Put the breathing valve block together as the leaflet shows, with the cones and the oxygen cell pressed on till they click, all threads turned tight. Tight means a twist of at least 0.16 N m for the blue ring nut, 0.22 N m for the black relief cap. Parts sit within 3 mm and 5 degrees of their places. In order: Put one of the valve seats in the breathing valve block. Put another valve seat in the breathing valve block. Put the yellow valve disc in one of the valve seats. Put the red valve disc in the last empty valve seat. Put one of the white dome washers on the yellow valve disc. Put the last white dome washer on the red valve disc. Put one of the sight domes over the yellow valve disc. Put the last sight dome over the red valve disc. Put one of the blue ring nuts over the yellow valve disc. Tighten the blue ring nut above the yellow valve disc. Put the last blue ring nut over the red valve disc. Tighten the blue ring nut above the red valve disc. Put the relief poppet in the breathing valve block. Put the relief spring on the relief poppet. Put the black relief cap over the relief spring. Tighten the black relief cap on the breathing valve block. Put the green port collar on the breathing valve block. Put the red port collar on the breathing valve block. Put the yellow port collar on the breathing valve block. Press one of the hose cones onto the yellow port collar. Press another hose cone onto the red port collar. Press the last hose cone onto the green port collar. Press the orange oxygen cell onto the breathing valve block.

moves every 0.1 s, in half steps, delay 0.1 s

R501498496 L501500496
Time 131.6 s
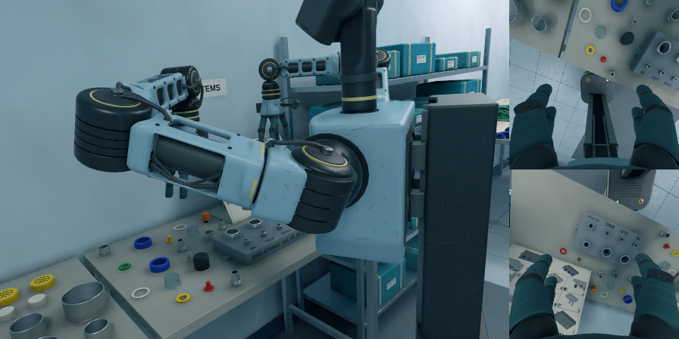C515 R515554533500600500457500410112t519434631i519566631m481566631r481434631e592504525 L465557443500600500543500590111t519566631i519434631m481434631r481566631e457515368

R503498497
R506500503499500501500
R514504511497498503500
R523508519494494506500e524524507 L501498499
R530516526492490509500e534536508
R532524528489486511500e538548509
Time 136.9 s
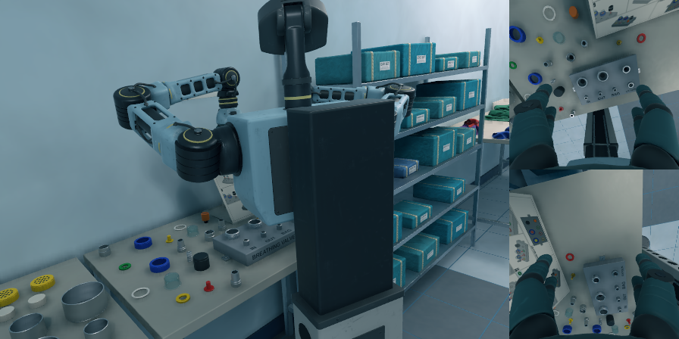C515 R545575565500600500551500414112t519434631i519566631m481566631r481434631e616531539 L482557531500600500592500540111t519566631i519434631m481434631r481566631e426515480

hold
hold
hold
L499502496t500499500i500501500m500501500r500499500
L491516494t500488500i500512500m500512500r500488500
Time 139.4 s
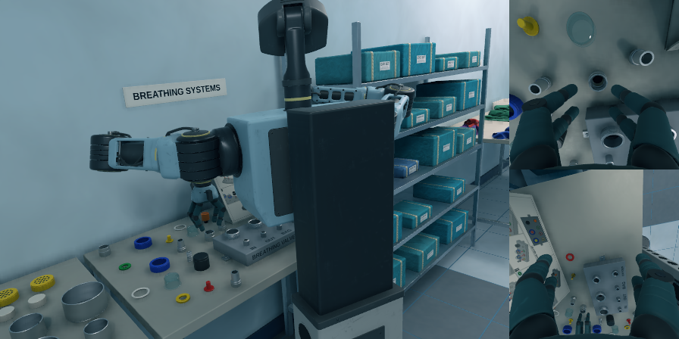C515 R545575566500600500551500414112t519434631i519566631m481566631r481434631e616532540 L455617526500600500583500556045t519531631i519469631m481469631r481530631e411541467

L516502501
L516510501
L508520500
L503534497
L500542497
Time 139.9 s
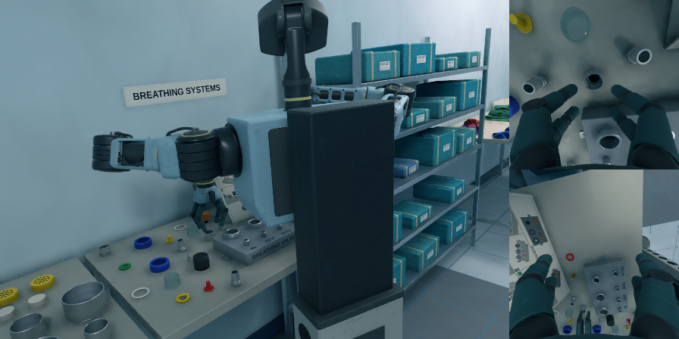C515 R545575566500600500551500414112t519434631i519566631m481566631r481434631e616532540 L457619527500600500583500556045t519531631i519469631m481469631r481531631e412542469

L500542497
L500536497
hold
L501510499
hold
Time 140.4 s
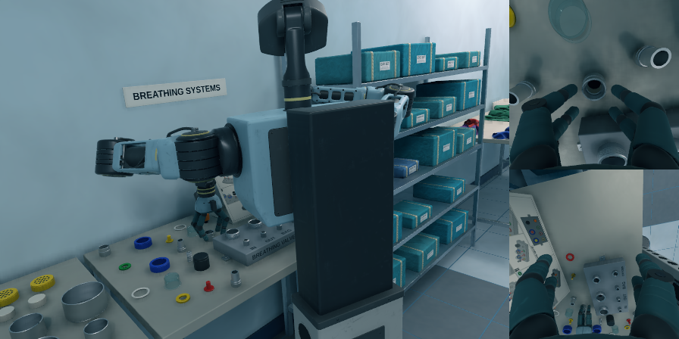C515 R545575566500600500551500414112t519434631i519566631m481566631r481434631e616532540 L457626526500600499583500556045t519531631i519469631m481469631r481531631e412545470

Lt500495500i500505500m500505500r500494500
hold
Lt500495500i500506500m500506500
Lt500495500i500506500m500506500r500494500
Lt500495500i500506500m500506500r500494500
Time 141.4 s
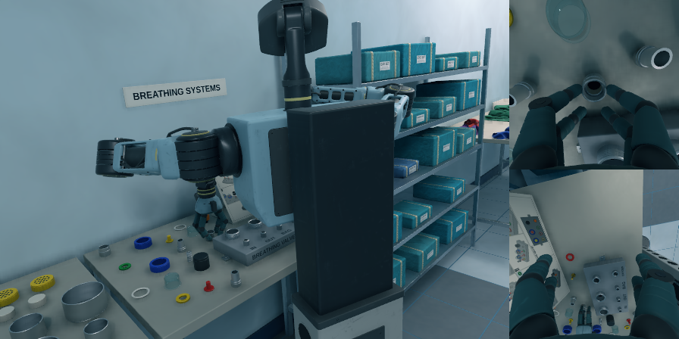C515 R545575566500600500551500414112t519434631i519566631m481566631r481434631e616532540 L457626527500600500583500556031t519524631i519476632m481483631r481517631e412545470

Lm500506500r500494500
Lm500506500r500494500
Lm500506500r500494500
Lm500506500r500494500
Lm500506500r500495500
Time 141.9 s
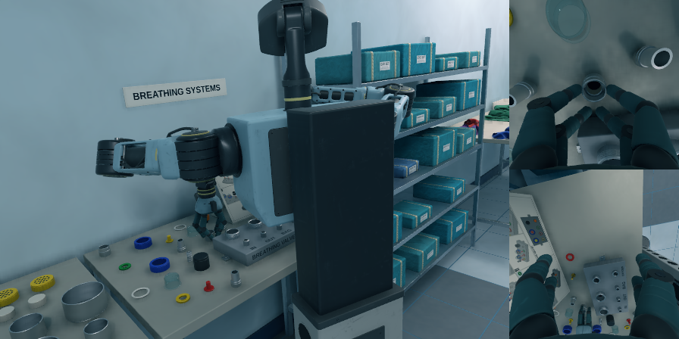C515 R545575566500600500551500414112t519434631i519566631m481566631r481434631e616532540 L457626527500600500583500556031t519524631i519476631m481491632r481509631e412545470

Lt500496499i500506499m500504498r500496498
Lt500492498i500511497m500508495r500492495
Lt500490497i500515496m500512493r500488493
Lm500511494
Lt500491497i500515495m500511494
hold
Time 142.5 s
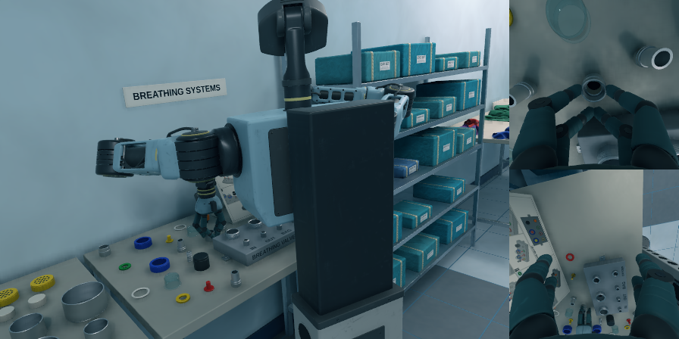C515 R545575566500600500551500414112t519434631i519566631m481566631r481434631e616532540 L457627527500600500583500556028t519522631i519477631m481494630r481505630e412545470

hold
hold
hold
L499498496
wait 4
L503482497
L504462496500504500500
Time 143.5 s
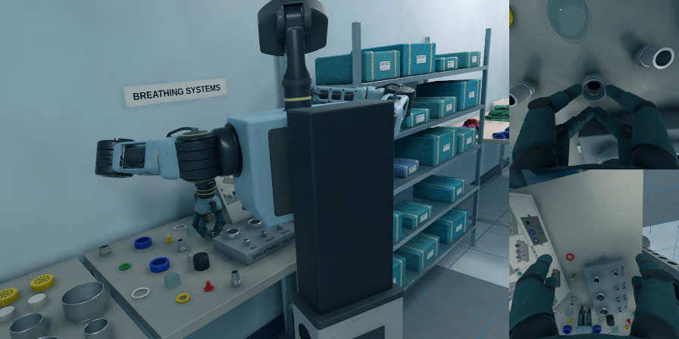C515 R545575566500600500551500414112t519434631i519566631m481566631r481434631e616532540 L457626526500600500583500556028t519522631i519477631m481494630r481505630e412545470

L514434486500514500500e493468490
Re500494500 L526418470500524500500e491458486
L546416450500536500500
L563430433500542500500
L575450422500544500500
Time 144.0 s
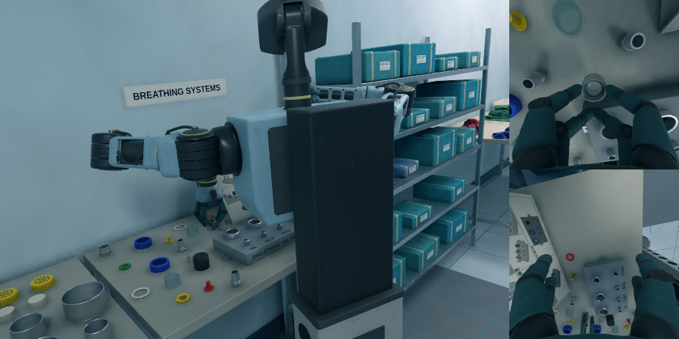C515 R545575566500600500551500414112t519434631i519566631m481566631r481434631e616531539 L462613521500600500590500543028t519522631i519477631m481494630r481505630e411538467

L578466420500542500500
L567482431499532499500
L547490448499520499500
L526496470
hold
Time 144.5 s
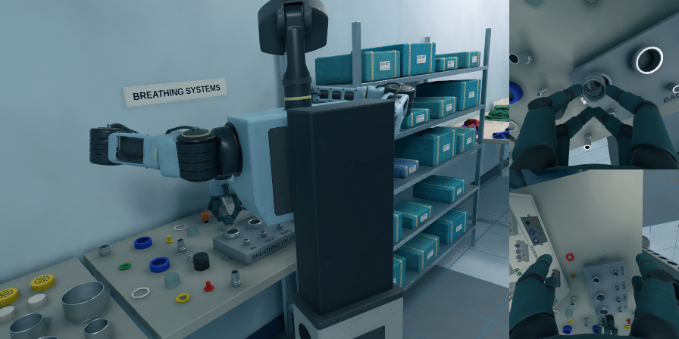C515 R545575566500600500551500414112t519434631i519566631m481566631r481434631e616531539 L475607508500600501598500521028t519522631i519477631m481494630r481505630e411536468

hold
hold
hold
L506508500
L510520501
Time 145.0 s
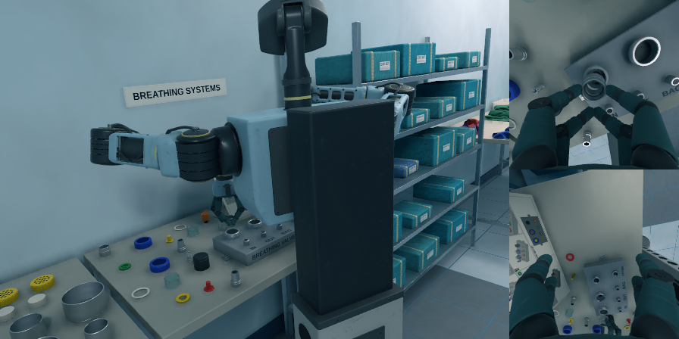C515 R545575566500600500551500414112t519434631i519566631m481566631r481434631e616531539 L476607507500600500598500520028t519522631i519477631m481494630r481505630e411536468

L510528501
L506530500
L501530499
L499530496
L500524497
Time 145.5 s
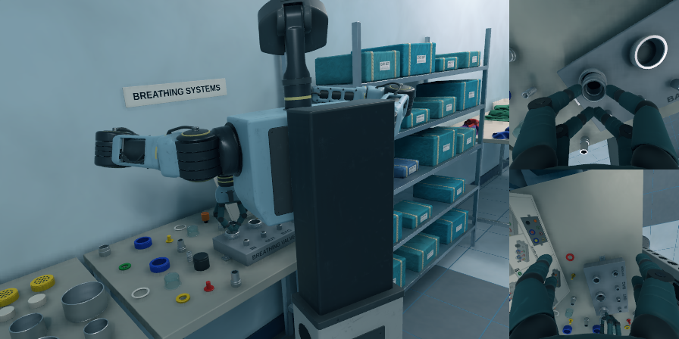C515 R545575566500600500551500414112t519434631i519566631m481566631r481434631e616531539 L477613507500600500598500520028t519521630i519476631m481494630r481505630e412539470

L501520496
hold
L500504497
hold
hold
Lt500495499i500512497m500508496r500491496
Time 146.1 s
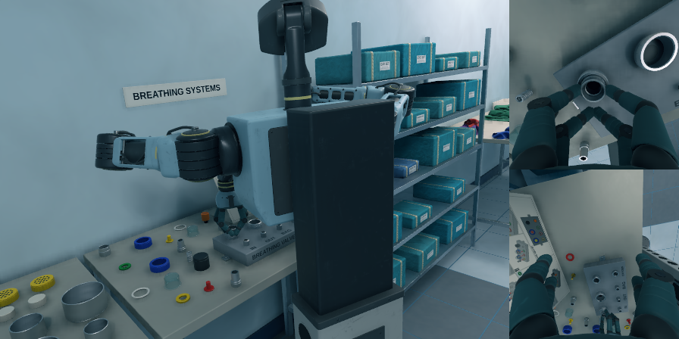C515 R545575566500600500551500414112t519434631i519566631m481566631r481434631e616531539 L477616507500600500598500520028t519521630i519477631m481494630r481505630e413541471

Lt500498500i500504499m500503499r500497499
Lt500501500i500499500m500499500r500501500
Lt500503500i500496500m500497500r500503500
Lt500505500i500495500m500495500r500505500
Lt500511500i500489500m500480500r500520500
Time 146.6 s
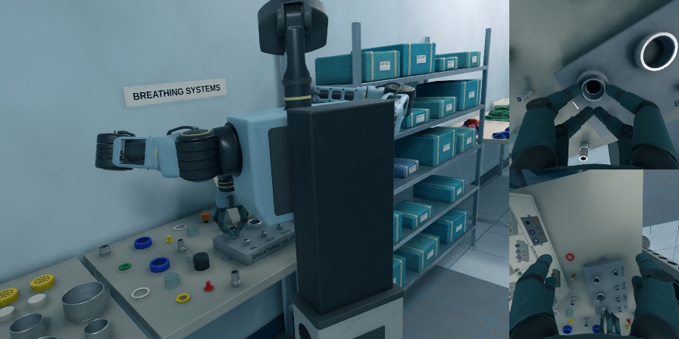C515 R545575566500600500551500414112t519434631i519566631m481566631r481434631e616531539 L477616507500600500598500520034t519524631i519473631m481491630r481508631e413541471

Lt500507500i500494500r500520501
Lt500501500i500499500
Li500503500m500492500
hold
L499498499t500499500
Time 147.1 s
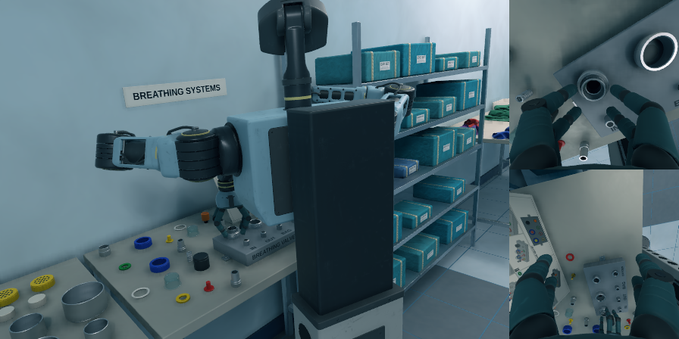C515 R545575566500600500551500414112t519434631i519566631m481566631r481434631e616531539 L477616507500600500598499520042t519529631i519470631m481472631r481528631e413541471

Re499502501 L499482499e501484501
L493462499500498500500t500502500i500499499m500497500r500503499
L470436502500488500500i500499500r500503500
L439422502500476500500m500498500
L404434507500464500500
L378458508499458501500
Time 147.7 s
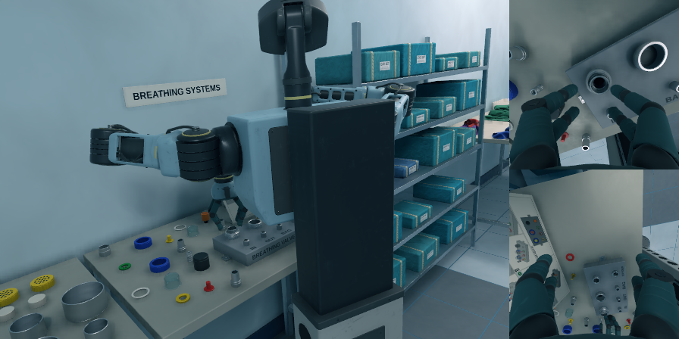C515 R545575566500600500551500414112t519434631i519566631m481566631r481434631e616531539 L471606508501600500596499528044t519530631i519469631m481470631r481530631e408535462

L364486511499452501500
L359502511499446501500
L359512511499442501500
L359518511500438503500
L359522511500436503500
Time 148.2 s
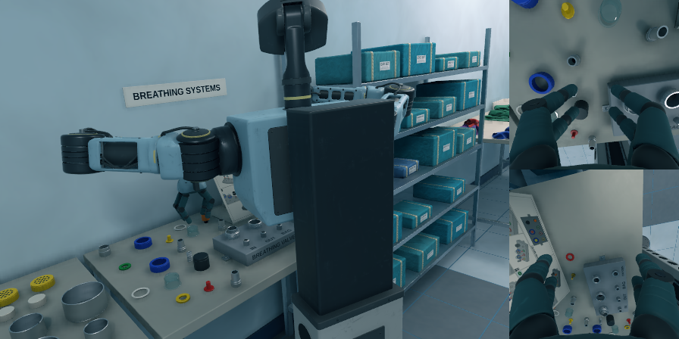C515 R545575566500600500551500414112t519434631i519566631m481566631r481434631e616531540 L443603511501600500579499561045t519530631i519469631m481470631r481530631e403537445

L359524511500436503500e497506466
L359526511501434501500e498504476
L359526511501436501500
L359526511500436503500
L360526509500438503500
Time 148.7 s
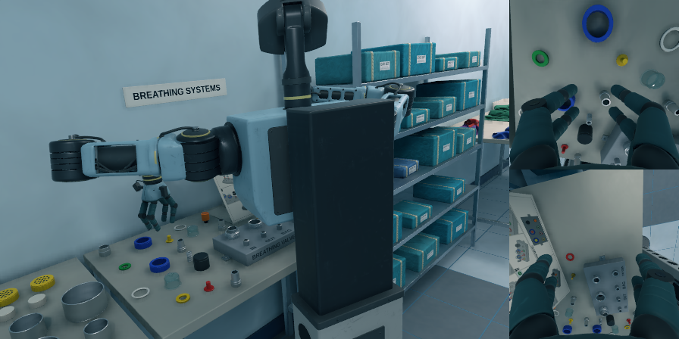C515 R545575566500600500551500414112t519434631i519566631m481566631r481434631e616531540 L414608514501600500544499590045t519530631i519469631m481470631r481530631e403538439

L360526512500442503500
L360526512500446503500
L360526512500452503500
L366524512500458503500
L391520509500468503500
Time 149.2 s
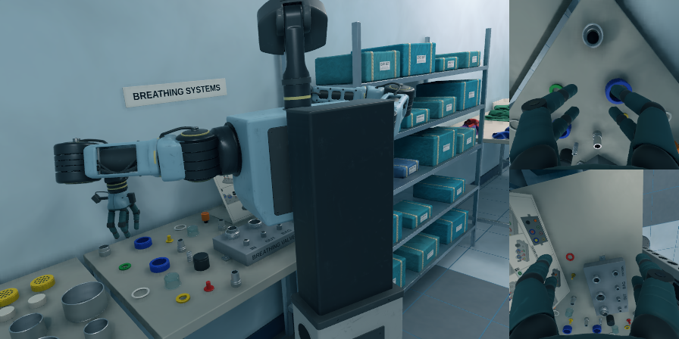C515 R545575566500600500551500414112t519434631i519566631m481566631r481434631e616531539 L384614516502600500505500600045t519530631i519469631m481470631r481530631e403541446

L422514505500480503500
L456508502501490504500
hold
hold
hold
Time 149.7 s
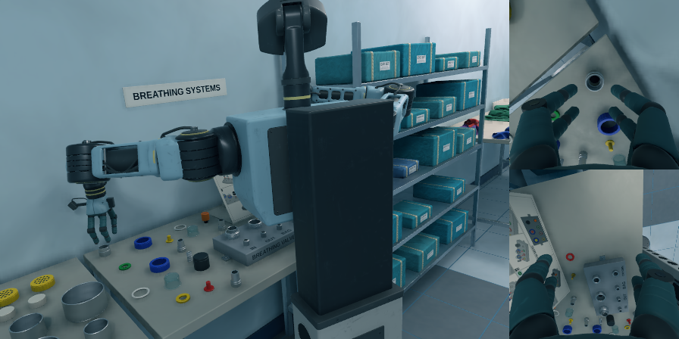C515 R545575566500600500551500414112t519434631i519566631m481566631r481434631e616531539 L371616518501600500493500600045t519530631i519469631m481470631r481530631e404543451

hold
hold
hold
L504498499
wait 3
L507508501
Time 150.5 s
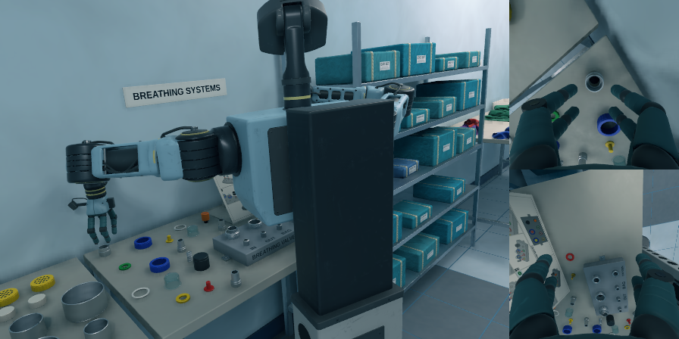C515 R545575566500600500551500414112t519434631i519566631m481566631r481434631e616531539 L371616518500600500493500600045t519530631i519469631m481470631r481530631e404543451

L511520503
L511536503
L507544498
L504542499
L503536497
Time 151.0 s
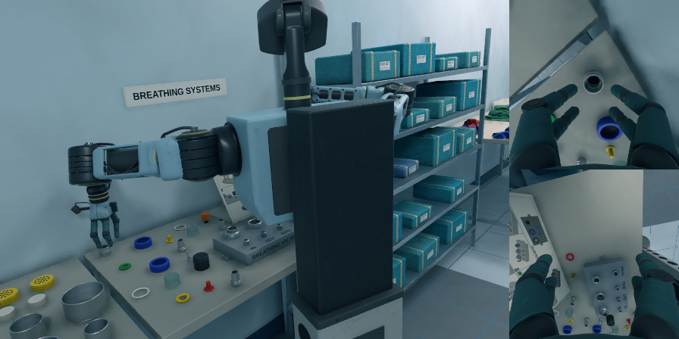C515 R545575566500600500551500414112t519434631i519566631m481566631r481434631e616531539 L373622518500600500493500600045t519530631i519469631m481470631r481530631e405545452

hold
L501510499
hold
Lt500495500i500505500m500505500r500494500
hold
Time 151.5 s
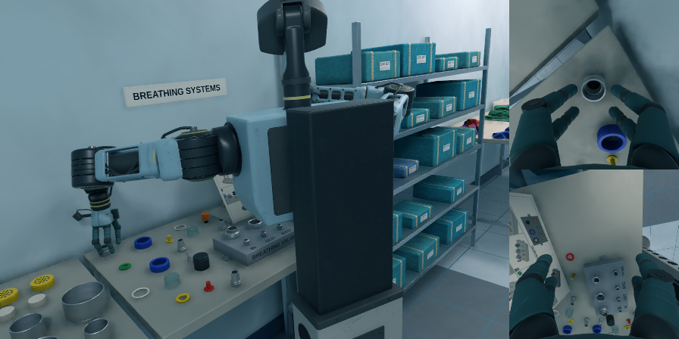C515 R545575566500600500551500414112t519434631i519566631m481566631r481434631e616531539 L373626518500600500493500600044t519530631i519469631m481470631r481530631e405546453

Li500505500
Lt500495500i500506500m500505500r500494500
Lt500495500i500506500m500505500r500494500
Li500506500r500494500
Lt500501500i500501499m500504500r500494499
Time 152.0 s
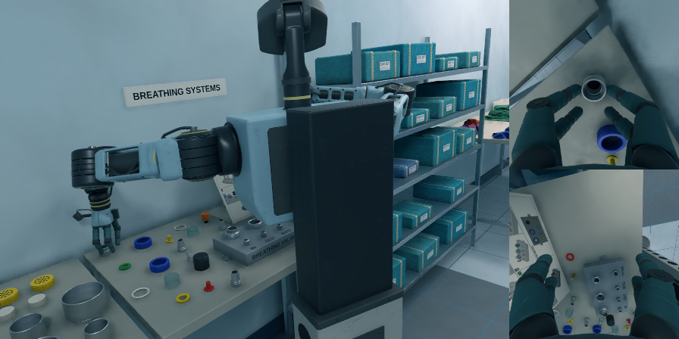C515 R545575566500600500551500414112t519434631i519566631m481566631r481434631e616531539 L373626518500600500493500600031t519523631i519476632m481477631r481522631e405546453

Lt500501500i500500499m500504500r500494500
Lm500504500r500494500
Lm500504500r500495500
Lm500504500r500495500
Lm500504500r500495500
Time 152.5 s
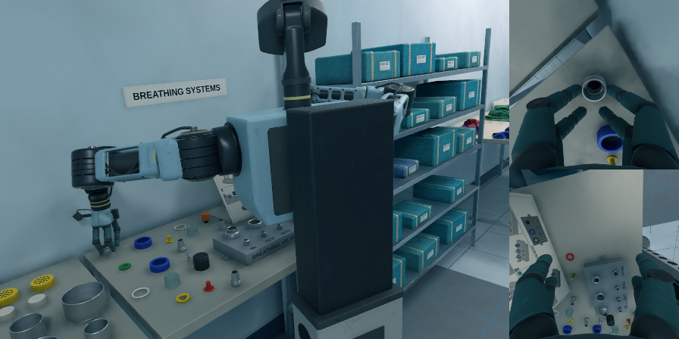C515 R545575566500600500551500414112t519434631i519566631m481566631r481434631e616531539 L373626518500600500493500600032t519524631i519476631m481482631r481514631e405546453

Lm500504500r500495500
Lm500504500r500495500
Lm500504500r500495500
Lm500504500r500495500
Lt500497499i500503499m500502499r500497498
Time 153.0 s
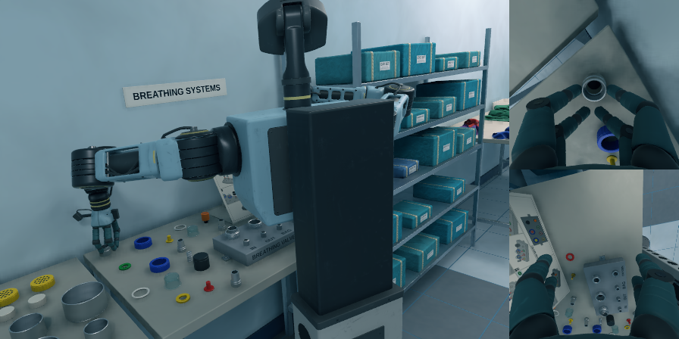C515 R545575566500600500551500414112t519434631i519566631m481566631r481434631e616531539 L373626518500600500493500600032t519524631i519476631m481488631r481507631e405546453

Lt500494498i500509498m500506497r500494496
Lt500491497i500513496m500510495r500490494
Li500513496
Lt500492498i500513496
hold
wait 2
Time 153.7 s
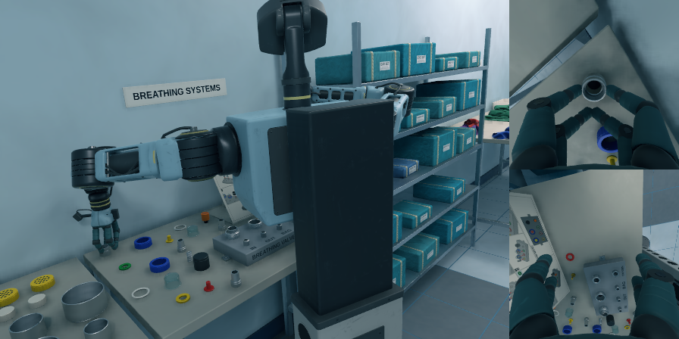C515 R545575566500600500551500414112t519434631i519566631m481566631r481434631e616531539 L373626518500600500493500600028t519522630i519477630m481491629r481503629e405546453

L507482498
L518468498500504500500e496482493
L555458501500514500500e493472476
L595460500500524500500e490472470
L626466502500534500500
L637472502500542500500
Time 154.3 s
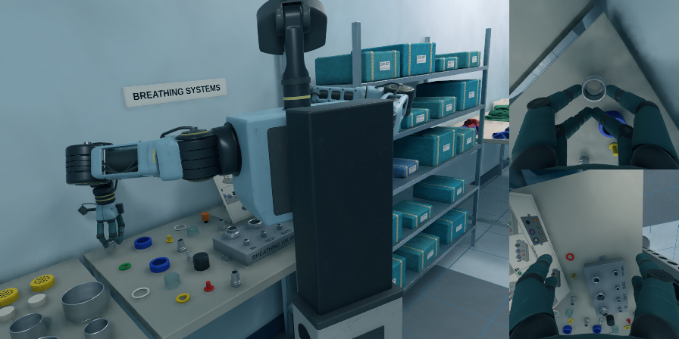C515 R544575566500600500551500414112t519434631i519566631m481566631r481434631e616532539 L382620519500600500502500600028t519522630i519477630m481491629r481503629e404542447

L641476503499548499500
L641480503499552499500
L641482503499556499500
L641482503499558499500
L641482503499562499500
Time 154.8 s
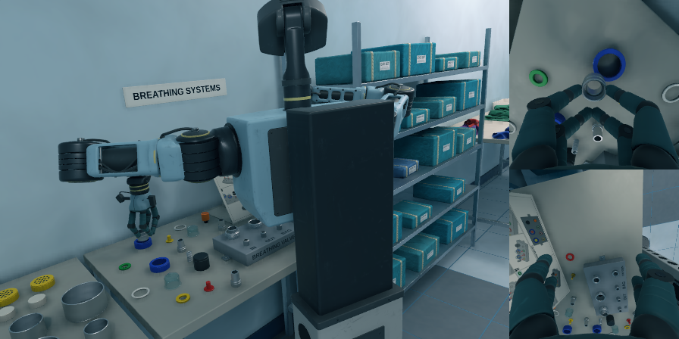C515 R545575566500600500551500414112t519434631i519566631m481566631r481434631e616532540 L411616520499600500537500593028t519522630i519477630m481491629r481503629e404540446

L641482503500562497500e509490542
L641484503500564497500e512488551
L641484503501564499500e517490561
L641484503500564500500e521492568
L641482503500562500500e528492577
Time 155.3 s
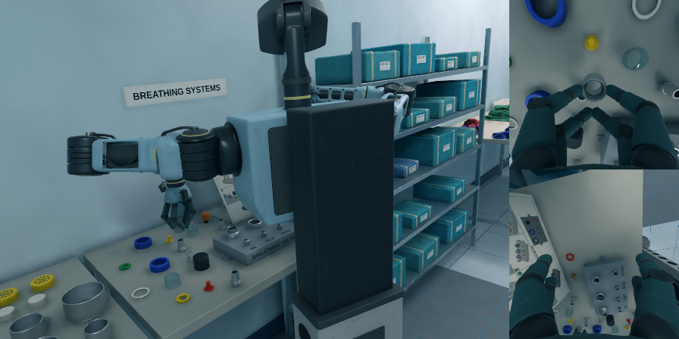C515 R545575566500600500551500414112t519434631i519566631m481566631r481434631e616531540 L440613521499600500574500568028t519522630i519477630m481491629r481503629e406538456

L640484502499560499500e532492579
L640482502500558497500e542492586
L640484502500554497500
L640482505501550499500
L639484503501546499500
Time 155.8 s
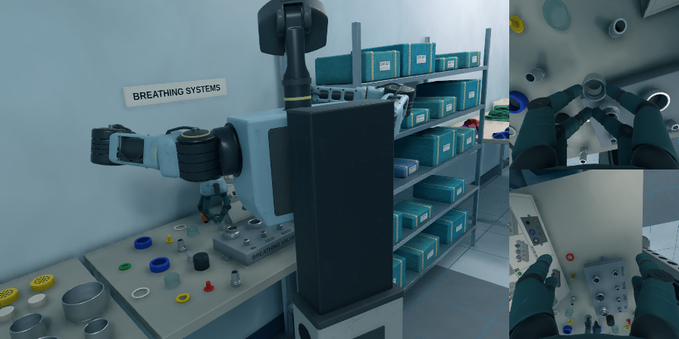C515 R545575566500600500551500414112t519434631i519566631m481566631r481434631e616531540 L469609521499600500595500531028t519522630i519477630m481491629r481503629e415536474

L634484502501540499500
L610486501500530497500
L581490500500518497500
L542494499500510497500
hold
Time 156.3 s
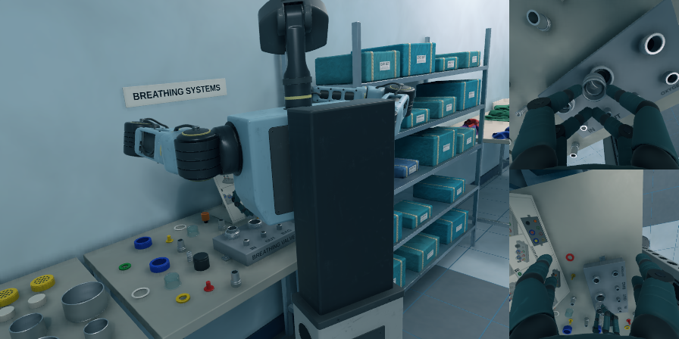C515 R545575566500600500551500414112t519434631i519566631m481566631r481434631e616531540 L493607522500600500600500508028t519522630i519477630m481491629r481503629e427536487

L503498497
hold
hold
hold
hold
hold
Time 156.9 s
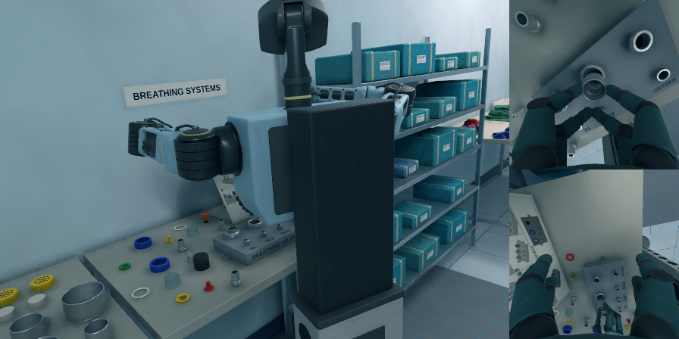C515 R545575566500600500551500414112t519434631i519566631m481566631r481434631e616531540 L494607522501600500600499507028t519522630i519477630m481491629r481503629e428536488

L496498496
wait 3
L499500499
hold
hold
L499508501
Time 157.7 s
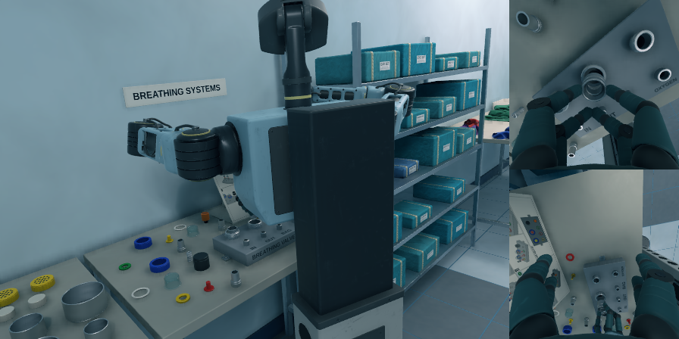C515 R545575566500600500551500414112t519434631i519566631m481566631r481434631e616531540 L494607522501600500600499507028t519522630i519477630m481491629r481503629e427536487

L497518506
L497528506
L499530501
L499530499
L499528496501500501500
